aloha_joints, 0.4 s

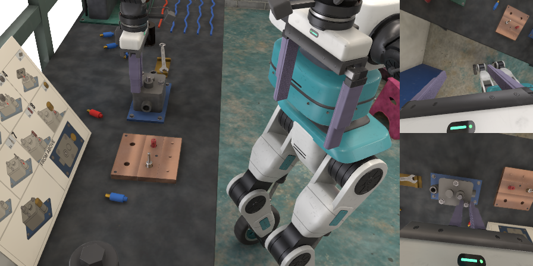R joints 83 40 -75 96 -94 100 85, 487 -196 85, 0 0 -100, 50 86 0, 19. L joints -25 125 54 103 127 -103 41, 370 310 305, 0 0 -100, 0 -100 0, 128. Torso joints 341. Base. Camera 802 740 727, -37 -68 -63, -90 44 6
[-0.430, 2.178, 0.937, 1.801, 2.216, -1.799, 0.711, 1.00, 1.449, 0.697, -1.316, 1.667, -1.648, 1.751, 1.477, 0.15, 0.341, 0.000, 0.000, 0.000]

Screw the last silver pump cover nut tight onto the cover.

[-0.431, 2.179, 0.937, 1.800, 2.216, -1.799, 0.711, 1.00, 1.481, 0.693, -1.308, 1.658, -1.621, 1.778, 0.855, 0.15, 0.341, 0.000, 0.000, 0.000]
